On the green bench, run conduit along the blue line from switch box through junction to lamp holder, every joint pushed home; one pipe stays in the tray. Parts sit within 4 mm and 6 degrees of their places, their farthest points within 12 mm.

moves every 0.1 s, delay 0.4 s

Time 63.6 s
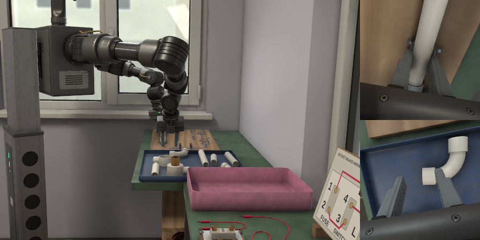C509 R489587643498593536600500506043e491492563 L477595748519598498402519496024e412508774

R511500501501520500500e503498506
R511500502501521499500
R510500502501521499500
R510500501502520499500
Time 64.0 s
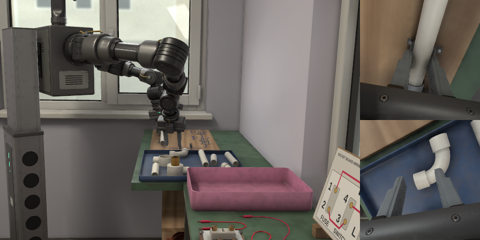C509 R493586644508592537597500477043e491493563 L477595748519598498402519496024e412508774

R510500501502520499500
R510501501501519499500
R508502501501517499500
R506502500500513499500
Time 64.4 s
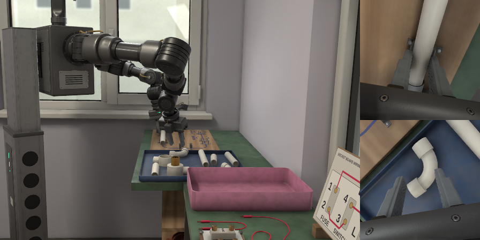C509 R497586645520592535587500450043e492493565 L477595748519598498402519496024e412508774

R504502500500510499500
R503502499500506499500
hold
hold
